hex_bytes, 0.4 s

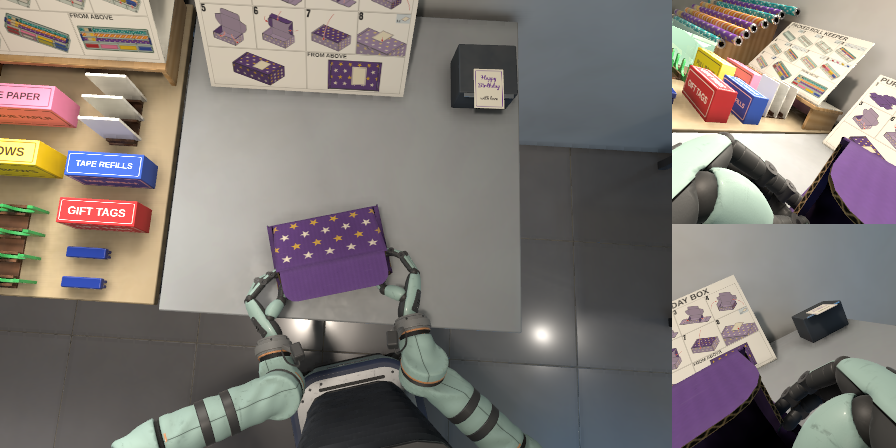R 78 880 94, -72 34 60, 64 0 76, 33, tips 13 17 105, 18 64 105, 4 62 105. L -109 880 69, 41 34 85, 90 0 -43, 3, tips 12 -31 104, 17 -46 106, 3 -45 105. Base. Camera 1745, 0 98 19, 100 0 0

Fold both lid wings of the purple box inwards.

81796453F84A76A7389248008008008027C980D8008008008018027FC800800800FFF800800800800800800800800800800800800
